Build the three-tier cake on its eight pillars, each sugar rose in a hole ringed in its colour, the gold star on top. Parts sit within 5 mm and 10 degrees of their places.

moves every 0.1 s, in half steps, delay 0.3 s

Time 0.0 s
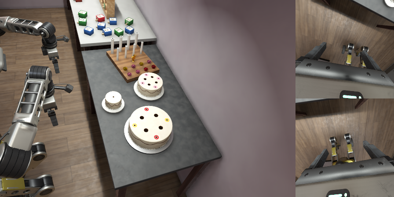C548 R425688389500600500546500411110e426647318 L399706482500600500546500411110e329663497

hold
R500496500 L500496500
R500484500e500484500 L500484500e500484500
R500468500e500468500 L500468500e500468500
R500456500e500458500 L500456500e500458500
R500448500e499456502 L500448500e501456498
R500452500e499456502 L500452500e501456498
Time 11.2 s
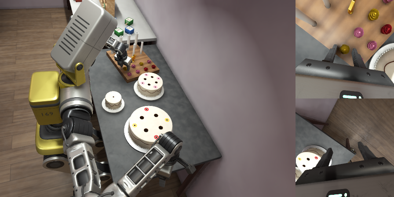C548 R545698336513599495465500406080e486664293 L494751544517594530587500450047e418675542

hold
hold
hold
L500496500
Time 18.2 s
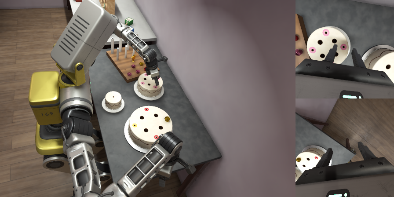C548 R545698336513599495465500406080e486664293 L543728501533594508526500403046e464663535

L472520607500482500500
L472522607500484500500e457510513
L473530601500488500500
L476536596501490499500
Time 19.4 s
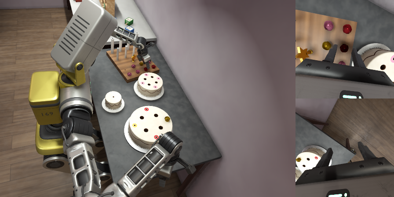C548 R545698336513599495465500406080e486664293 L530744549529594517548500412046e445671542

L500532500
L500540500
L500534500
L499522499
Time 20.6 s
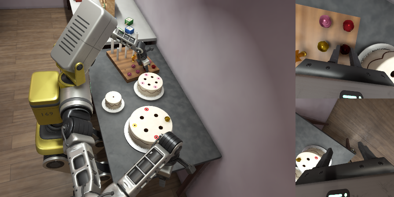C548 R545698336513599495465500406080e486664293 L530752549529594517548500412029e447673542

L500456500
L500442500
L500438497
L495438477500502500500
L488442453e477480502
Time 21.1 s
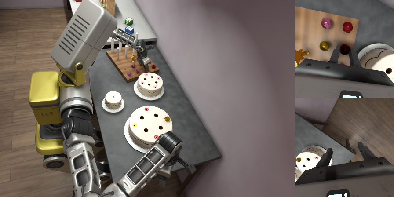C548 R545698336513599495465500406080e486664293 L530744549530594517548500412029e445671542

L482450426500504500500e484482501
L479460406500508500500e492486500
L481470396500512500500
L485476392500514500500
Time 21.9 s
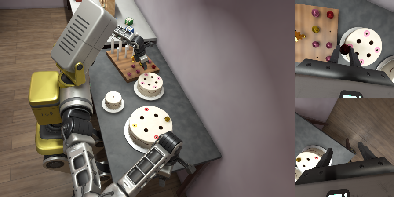C548 R545697336513599495465500406080e486664293 L525727520532594514539501408029e443666542

L499488387499524501500
L502490387499526501500
L505490387499526499500
L508492387499526499500e576480460
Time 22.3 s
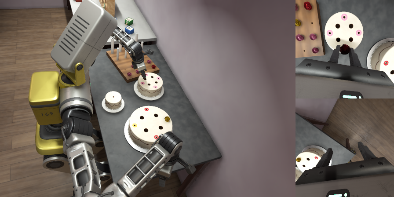C548 R545698336513599495465500406080e486664293 L524723493533594508522501402029e455661539

L511494387499526501500e582474446
L515494389499526501500e579480444
L518494389500526500500e578488436
L519496390499526499500e573492429
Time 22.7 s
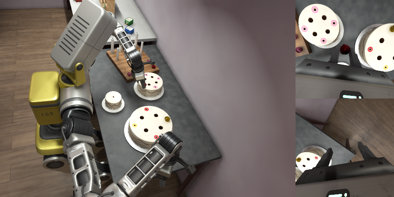C548 R545697336513599495465500406080e486663293 L525721472534594502505500400029e471657530

L523498389499524499500
L525500390500522500500
L528502390500520500500
L530502393499518499500
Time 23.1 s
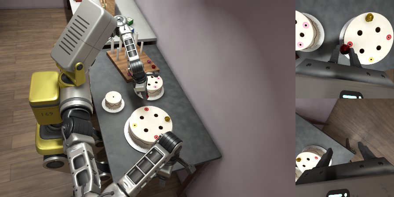C548 R545697336513599495465500406080e486663293 L529720448534594496486500401029e487655515

L535506395499516499500
L537512397500514500500
L540520400500512500500
L538526410499508499500
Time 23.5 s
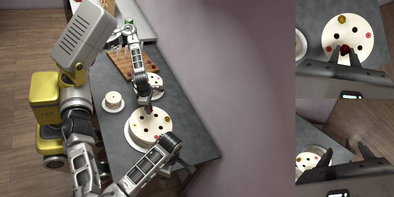C548 R545698336513599495465500406080e486663293 L535721425533594491472500404029e499656496

L531534437499504499500
L520536464
L512524486
hold
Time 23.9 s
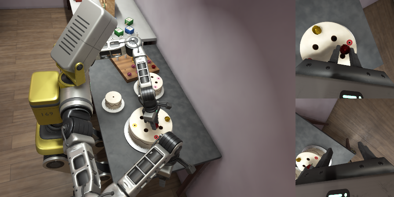C548 R545698336513599495465500406080e486663293 L543725405532594489465500406029e505662478

hold
hold
L500504503
L500510503
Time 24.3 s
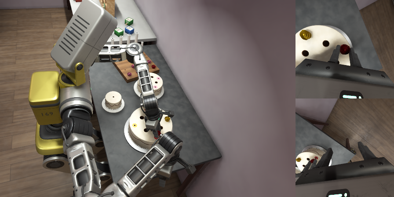C548 R545697336513599495465500406080e486664293 L545730402532594488465500406029e505664475

L501518501
L500524500
L500530500
L500530500
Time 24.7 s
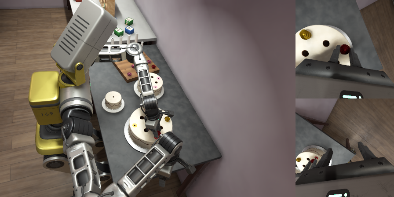C548 R545697336513599495465500406080e486664293 L545731402532594488465500406029e505665476

L500522500
hold
hold
hold
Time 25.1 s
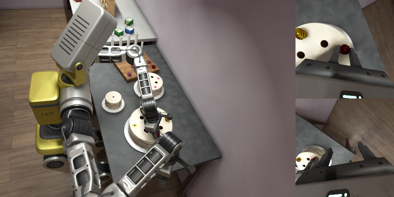C548 R545697336513599495465500406080e486664293 L545737402532594488465500406029e505668475

L500502500500500500513
hold
hold
hold
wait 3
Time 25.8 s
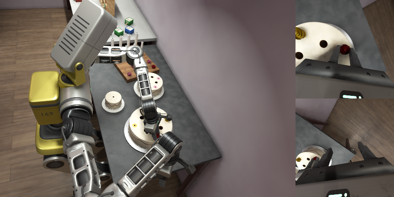C548 R545698336513599495465500406080e486664293 L545737402532594488465500406029e506668475

hold
L500486500
L500466500
L501454507
L500456520
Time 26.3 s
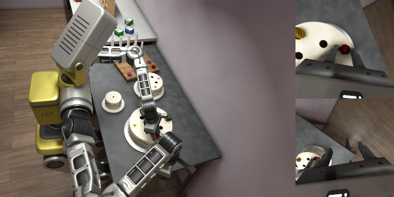C548 R545698336513599495465500406080e486664293 L545737402532594488465500406042e505667475

L501466547
L501478576500496500500
L502488598500492500505
L502494606499488501500e471486586
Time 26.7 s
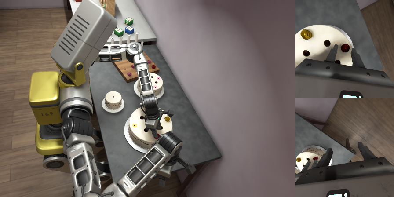C548 R545698336513599495465500406080e486664293 L545728405532594488465500406042e504662481

L501498608499486501500
L501500610500482500500
L499502612501480501500
L501500610501478501500
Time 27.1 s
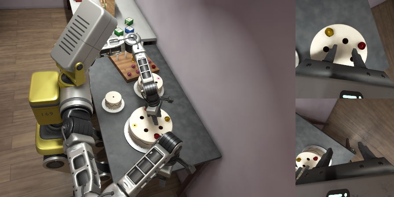C548 R545698336513599495465500406080e486664293 L545726426533594490471499404047e498660499

L501502610501476501500
L501504610501474499500
L502504612501472499500
L501504610500470500500e451498547
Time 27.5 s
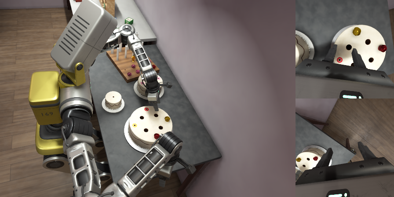C548 R545698336513599495465500406080e486664293 L545726449534594495486500401047e489660515

L501506610500470500500
L501506610500470500500
L499506612501470501500
L499508612501470501500
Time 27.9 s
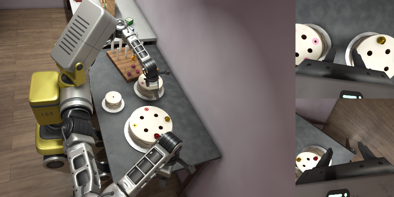C548 R545698336513599495465500406080e486664293 L545727473535594502507500400047e478660526

L501508610500470500500
L501510610500472500500
L501510610500474500500
L499512609500474500500e469504516
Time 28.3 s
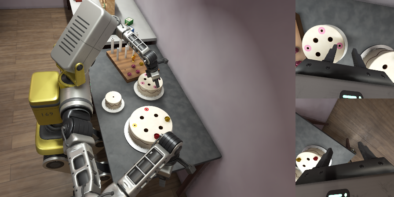C548 R545697336513599495465500406080e486664293 L545728497533594510528500404047e468663533

L499514609500476500500
L499514609503478500500
L499518609503480500500
L501520608500484500500
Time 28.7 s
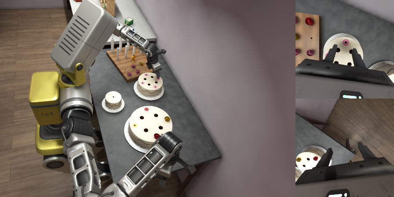C548 R545697336513599495465500406080e486664293 L545731520530594515547499412047e462665537

L499528603500486500500
L500534598500490500500
L498538579501494499500
L500540552
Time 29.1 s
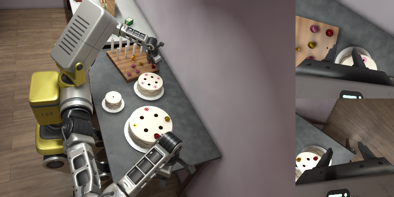C548 R545698336513599495465500406080e486664293 L545736546527594520559500419047e459668538

L501530524
L501514507
hold
L500500500
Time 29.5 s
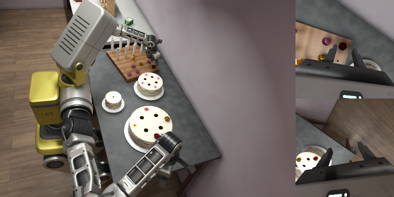C548 R545697336513599495465500406080e486664293 L545743558527594521561500421047e461672537

hold
L500508500
L500524497
L500536497
L500538500
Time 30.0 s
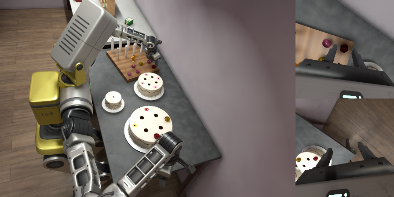C548 R545698336513599495465500406080e486664293 L545744558527594521561500421047e461673537

L500528500
L500514500
hold
hold
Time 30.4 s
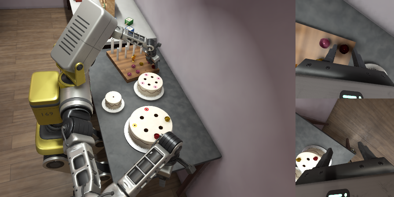C548 R545698336513599495465500406080e486664293 L545751558527594521561500421047e462676537

L500500500500498500480
hold
hold
hold
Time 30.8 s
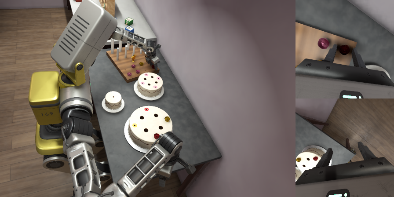C548 R545698336513599495465500406080e486664293 L545752558527594521562500421045e463676537

L500496500
L500478500
L500458500e494476506
L500442500
L499438496
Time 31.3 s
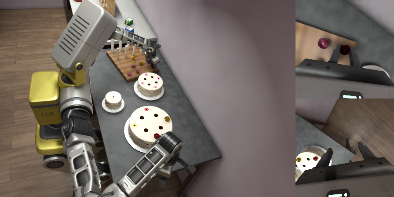C548 R545698336513599495465500406080e486664293 L545750558527594521562500421029e462675537

L498436480499502501500
L495436457499504501500
L491444431500508500500
L489454408500512500500
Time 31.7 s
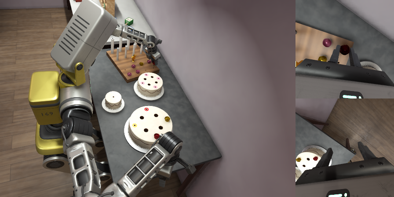C548 R545698336513599495465500406080e486663293 L545739557527594521562500421029e460669538

L488464398500514500500
L489472394500518500500
L488478392500522500500e504482496
L487482391499524501500e510480493
